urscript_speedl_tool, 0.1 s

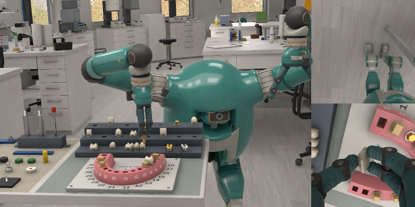R -56 386 1336, -2 99 12, 23 12 -97, 8, tips 0 -13 145, 12 12 146, -12 12 147. L 426 302 1383, 0 100 0, -100 0 -3, 126, tips 0 75 145, 12 -74 147, -12 -74 147. Base. Camera 510, -1 22 97, 100 4 0

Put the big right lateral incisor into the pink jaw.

speedl(in_tool([-0.130, 0.233, 0.018, 0.00, -0.05, -0.43]), a=5) # right
rq_move(255) # right
set_thumb([0.000, 0.000, 0.000]) # right
set_index([0.000, 0.000, 0.000]) # right
set_middle([0.000, 0.000, 0.000]) # right
speedl(in_tool([0.000, 0.000, 0.000, 0.00, 0.00, 0.00]), a=5) # left
rq_move(0) # left
set_thumb([0.000, 0.000, 0.000]) # left
set_index([0.000, 0.000, 0.000]) # left
set_middle([0.000, 0.000, 0.000]) # left
set_base([0.000, 0.000, 0.00])
